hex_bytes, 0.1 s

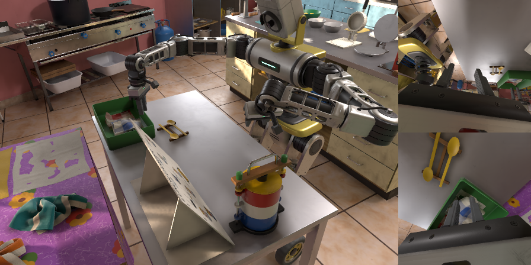R -263 619 1113, 1 100 -1, -25 0 -97, 24. L 177 547 874, -7 81 58, -99 0 -12, 48. Base. Camera 757, -2 56 83, 100 4 0

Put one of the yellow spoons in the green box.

8597C27FF7F383C8D5C858008008008008008008FE800800800
